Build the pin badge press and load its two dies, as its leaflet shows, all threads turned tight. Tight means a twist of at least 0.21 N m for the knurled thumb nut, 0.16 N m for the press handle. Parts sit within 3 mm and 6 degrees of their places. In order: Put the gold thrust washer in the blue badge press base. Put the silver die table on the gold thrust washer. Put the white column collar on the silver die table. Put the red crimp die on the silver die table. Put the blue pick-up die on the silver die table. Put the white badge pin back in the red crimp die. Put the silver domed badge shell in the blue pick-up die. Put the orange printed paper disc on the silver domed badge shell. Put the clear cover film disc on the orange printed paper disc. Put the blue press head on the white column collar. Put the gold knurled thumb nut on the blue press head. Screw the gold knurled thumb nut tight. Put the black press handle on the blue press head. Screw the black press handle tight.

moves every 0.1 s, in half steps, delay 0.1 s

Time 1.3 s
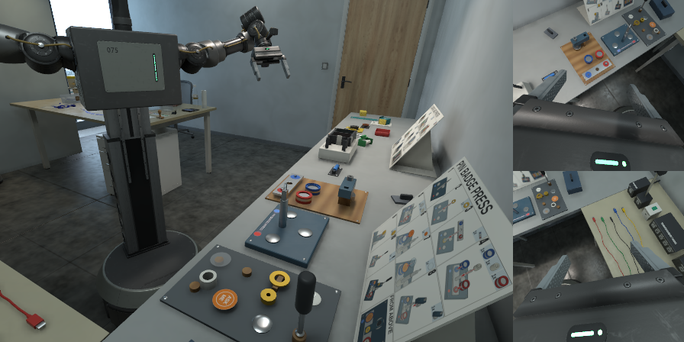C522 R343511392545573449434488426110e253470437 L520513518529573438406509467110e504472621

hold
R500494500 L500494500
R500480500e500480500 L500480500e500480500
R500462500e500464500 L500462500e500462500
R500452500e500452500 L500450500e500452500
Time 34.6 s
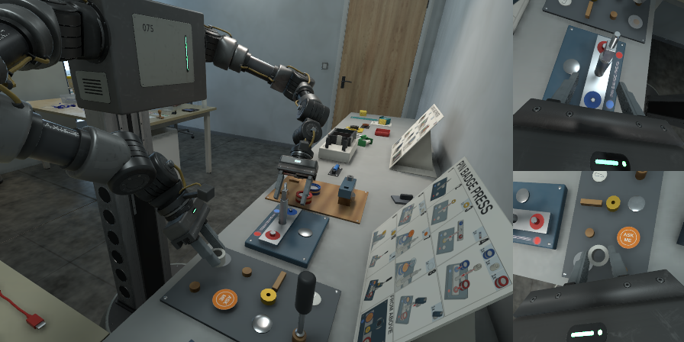C522 R487593364558582495491501400034e419507312 L530589419475575438408501539069e544520519

R565450576498494502500 L536492564510464498500
R567448575498494502500 L534500561510462498500
R565448576500492500500e630436574 L531506559510462498500
R565448576500492500500 L533506559510462498500
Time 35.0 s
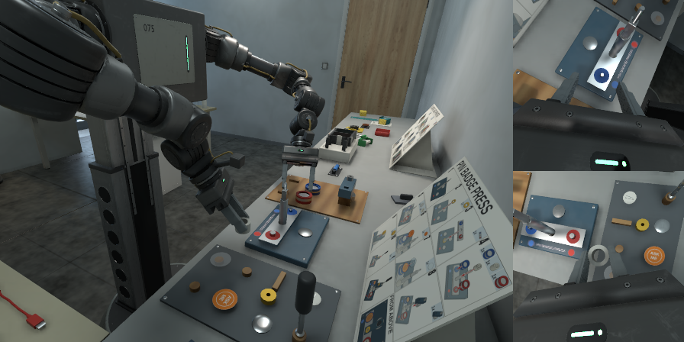C522 R500583379557582498495500400034e446498321 L537587433492579439401500514069e544517534

R565448576500492500500 L531506559510462500500
R567448575500494500500 L531508559510462500500
R564450574500494500500 L531512559510462500500
R565448576500494500500 L529516558511462502500e495490527
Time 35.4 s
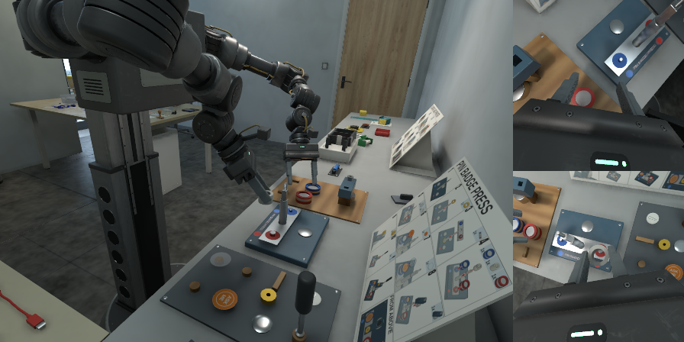C522 R514572395558582501501500400034e467486337 L544589445507583445401500487069e542516543

R557458569500494500500 L522530543509472502500
R550472560500494500500e537474556 L513540526506484501500
R531500537e523494536 L505532513
R515524516500498500500e511518516 L501512504
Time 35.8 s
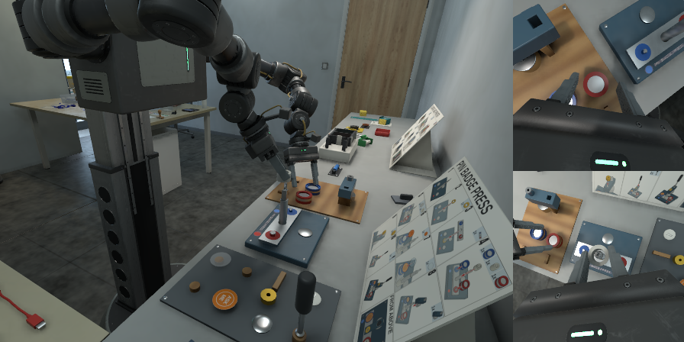C522 R525565409557582503505500400034e477478351 L547595453515586451405500470069e541517547

R503538504
R500538500
R500522498
L500500500500498500500
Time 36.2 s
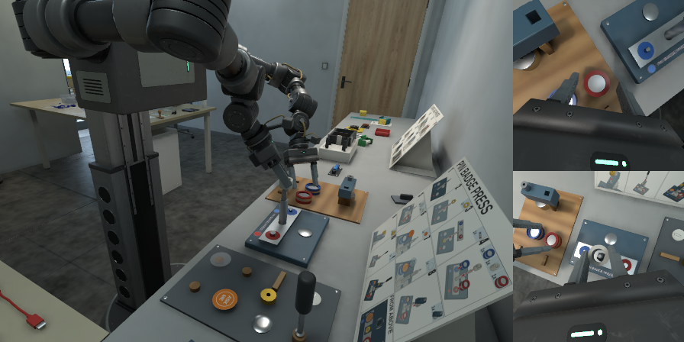C522 R526572409557582503505500400034e479483353 L547596453516586451405500470069e540518547

R498500500
hold
hold
hold
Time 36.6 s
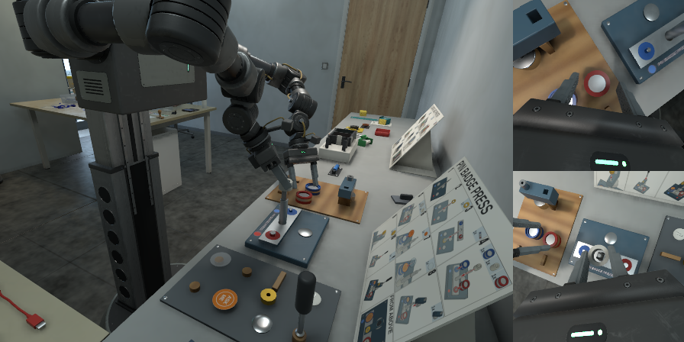C522 R526573409557582503505500400034e479484353 L548596453516586451405500469069e540518547

R500500500
R500504500
R500514500
R500526500
R500532498
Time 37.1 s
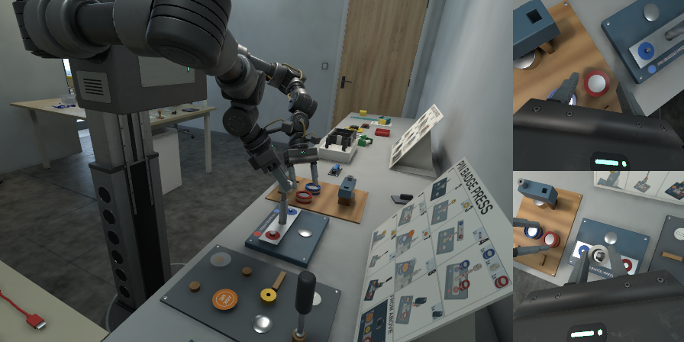C522 R526574409557582503505500400034e479485353 L548596453516586451405500469069e540518547

R500530498
R500524500
R498516502
R498512500
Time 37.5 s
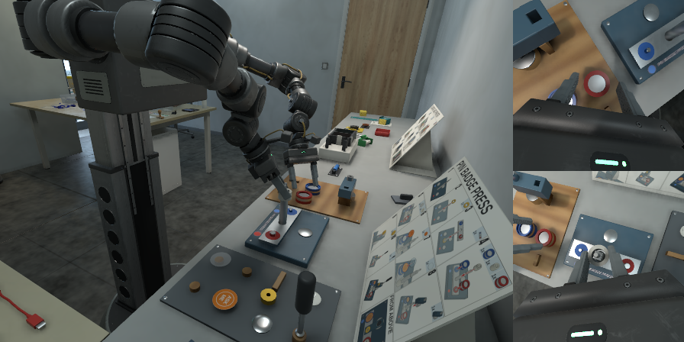C522 R526580409557582503505500400034e478491352 L548596453516586451405500469069e540518547

R498512500
hold
hold
hold
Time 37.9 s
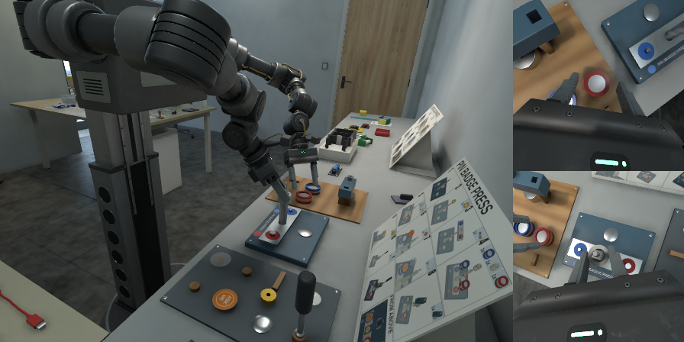C522 R526582409557582503505500400034e478493352 L548596453516586451405500469069e540518547

R500520500 L500516500
R500542500 L500532500
R500558500 L498538498
R500558500e494544501 L500532498
R498550500e494536503 L500528500
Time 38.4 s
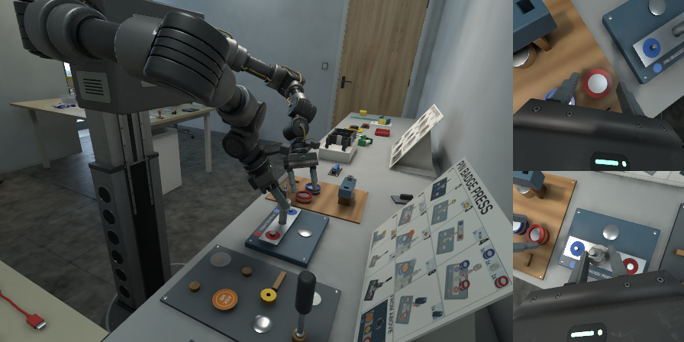C522 R526589409557582503505500400034e477499352 L547601453516586451405500469069e539521547

R498536500e496524503 L498524502500500498478
R500526500 L498516502
R500522500500500500515 L500506500
R500514500
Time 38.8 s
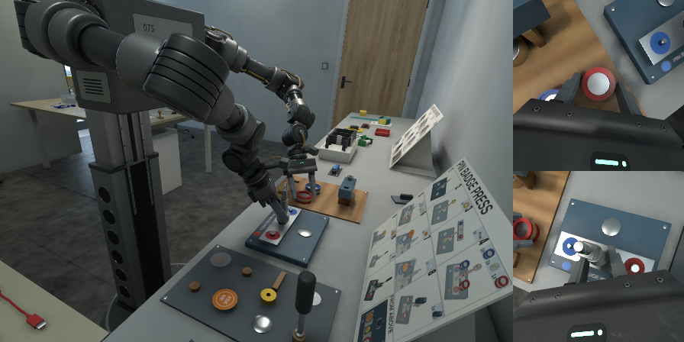C522 R526598409557582503505500400034e477505353 L547605453517586451405501469057e538524546

hold
hold
L500502500500500502491
hold
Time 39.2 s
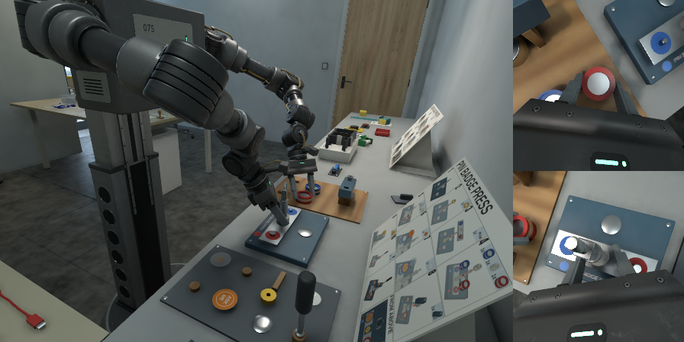C522 R526600409557582503505500400049e476506353 L548606453517586451405501469055e538524546

hold
hold
R487474498
R473446499500500500497
R463422499
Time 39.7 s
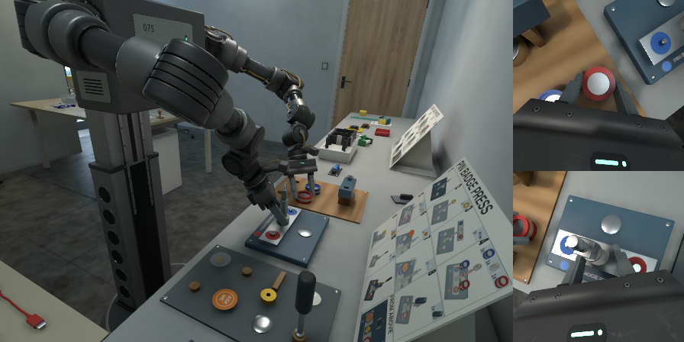C522 R525598409557582503505500400049e476505353 L548605453516586451405500469055e538523546

R458414495500504502500e509430496 L500502500500500500500
R469416485499512504500e517422513
R483430473499522506500e518420523
R495454450499530508500e507442507
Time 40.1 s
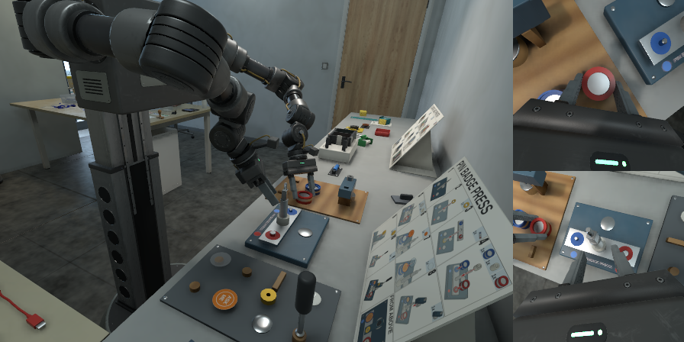C522 R517581408557582502502501400046e478492351 L548606453517586451405501469055e538524546

R501478427500534510500e493462485
R502494410500536510500e480478471
R503498404502536510500e477480464
R503500404502536510500
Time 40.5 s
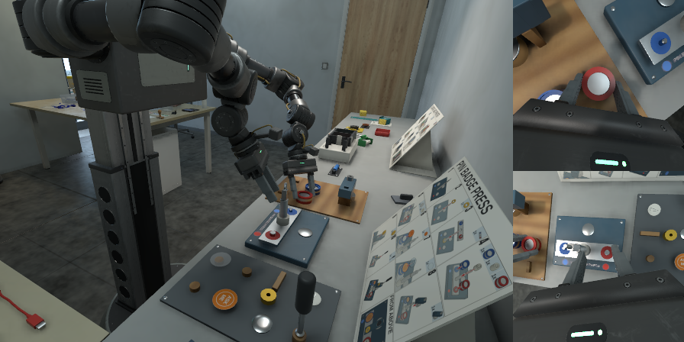C522 R517575395551586490480500402046e477484349 L548606453516586451405500469055e538523546

R503500404504536509500
R503502406503536508500
R503502408503536508500
R501508414503536508500
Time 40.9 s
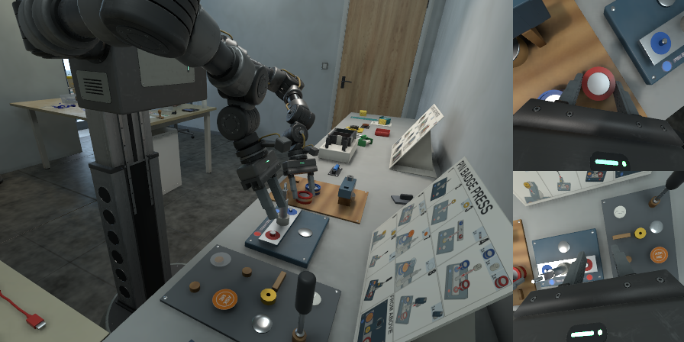C522 R518575375541589480456501410046e470481340 L548606453516586451405500469055e538524546

R500514423505536507500
R500528433505536507500
R500538445505536507500
R498548466505532507500
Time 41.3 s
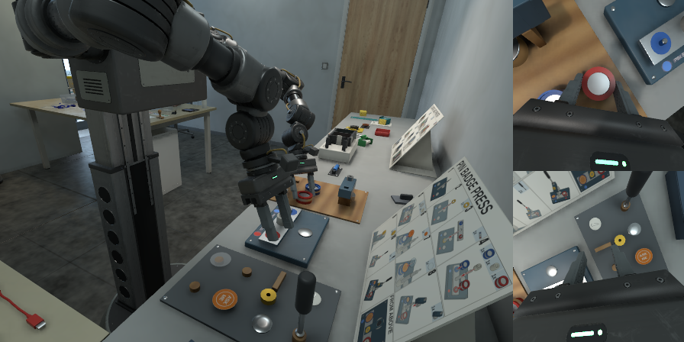C522 R518578359530592474434501425046e466483335 L548606453517586451405501469055e538524546

R499548482505526505500 L498498500
R499534494502516502500 L496478499
R500514498500506500500 L490456492500496500500
Re505492503 L467448474500486500500
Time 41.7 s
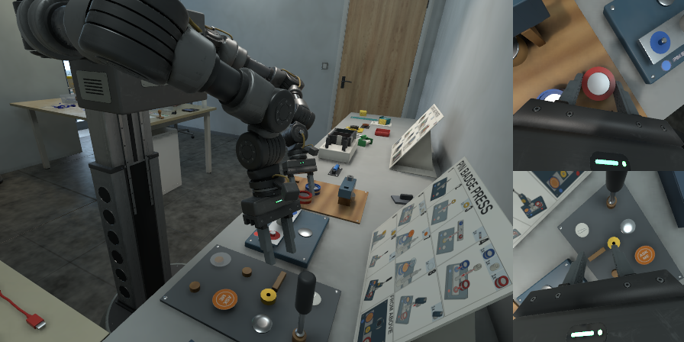C522 R518588354522594472421500438046e467490337 L547604453516586451405500469055e538523546

R498498500 L441456456500476500500
L422468443500470500500
L417474436500468500500
L419480434500466500500
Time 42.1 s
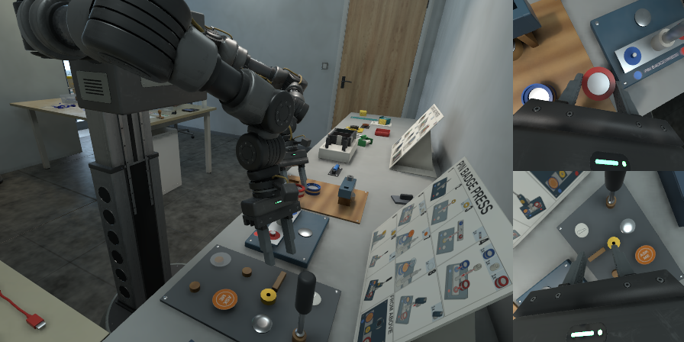C522 R518588354522593472421500439046e467489337 L537596446523586454410500455055e541523537

L422482429500466500500e502496313
L425484424500466500500e490464280
L430486417502466500500e470432259
L439490412502464498500e444416264
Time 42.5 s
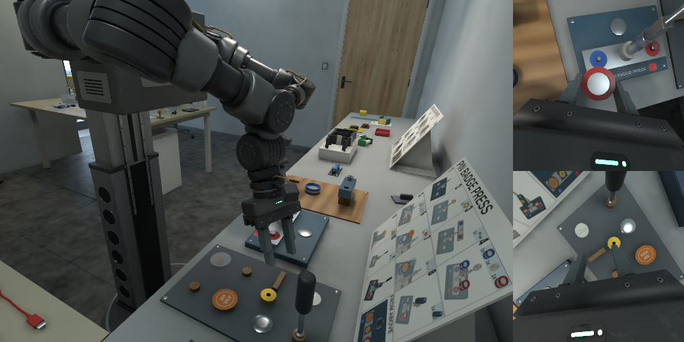C522 R518588354522593472421500439046e467489337 L521592432532586460423499436055e542522503

L446492408502464498500e421414291
L452494407502462498500e406424322
L460496406502462500500e400430354
L486498411500462500500e411440392
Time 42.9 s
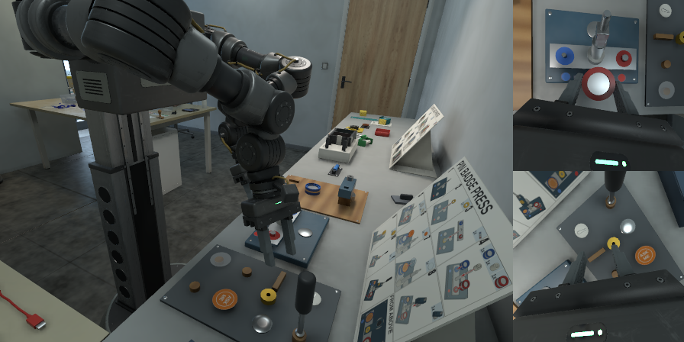C522 R518588354522594472421500439046e467489337 L510591413542586470442500419055e529507460

L516498420498464500500e432462431
L542502439498470500500
L554510460500476500500
L541520480500486500500
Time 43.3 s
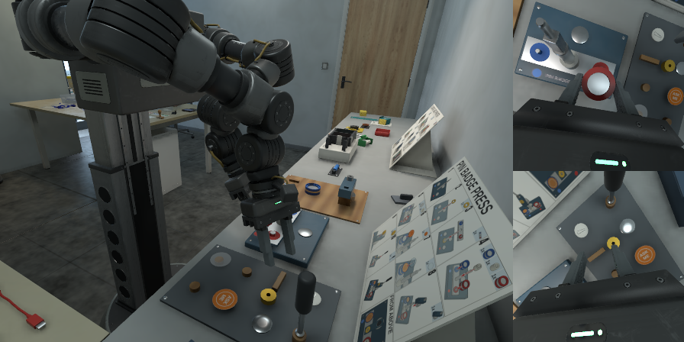C522 R517588354522593472421500438046e467489337 L512591396548586482464500407055e515499444

L521530492500494500500e497532505
L504522499
hold
L500500500498500498500
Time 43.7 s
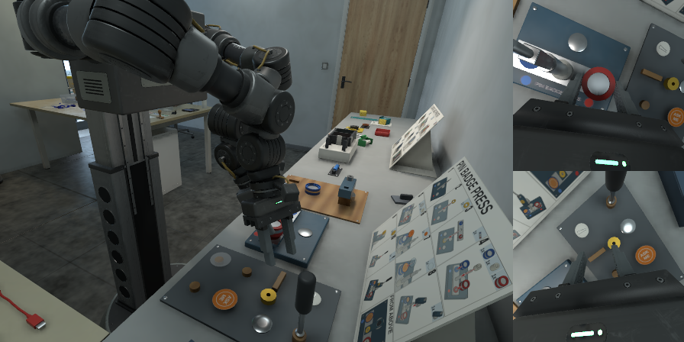C522 R518588354522593472421500438046e467489337 L517596394549586485471500404055e514504444

hold
hold
L498502502
L498504502
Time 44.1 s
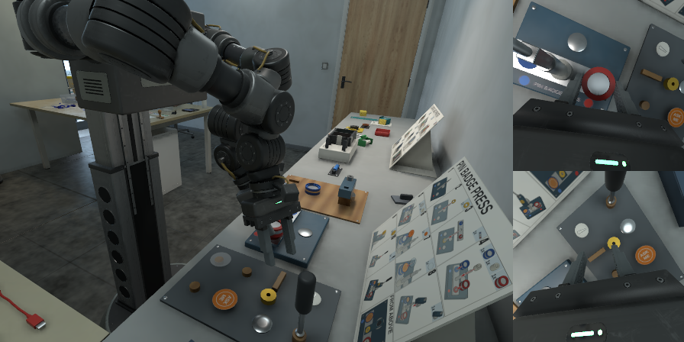C522 R518588354522593472421500438046e467489337 L517596394549586484471500404055e514504444

L500504502
L500504500
L500506500
L498508500
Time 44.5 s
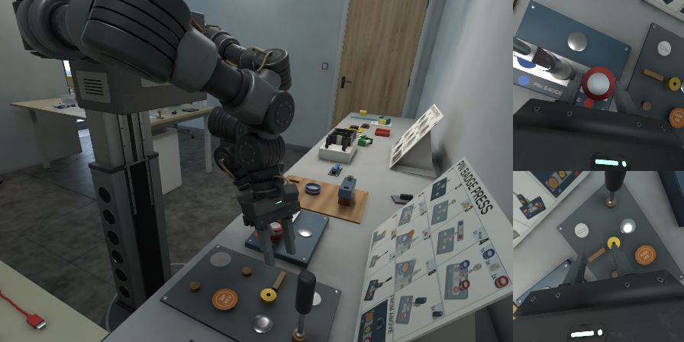C522 R518588354522593472421500438046e467489337 L517597394549586485471500404055e514504444

L498506500
hold
hold
hold
